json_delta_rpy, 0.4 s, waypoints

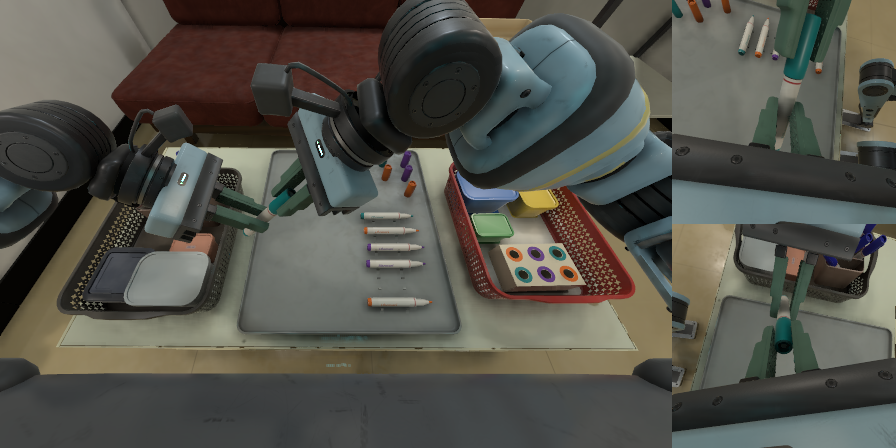R 486 68 226, 0 65 -76, 90 33 28, 18. L 486 115 179, 1 -74 -67, -100 -2 0, 15. Base. Head 0 60. Camera 310 0 468, 50 0 -87, 0 -100 0

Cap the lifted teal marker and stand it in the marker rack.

{"right": {"position": {"x": -0.8, "y": 6.5, "z": -7.2}, "rotation": {"roll": 0.1, "pitch": 0.0, "yaw": 0.0}, "grip": 0.00}, "left": {"position": {"x": -1.1, "y": -7.2, "z": 7.6}, "rotation": {"roll": -0.5, "pitch": 0.0, "yaw": 0.0}, "grip": 0.00}, "base": {"forward": -0.1, "left": 0.2, "turn_left": 0.0}, "head": {"pan": -0.1, "tilt": 0.0}}
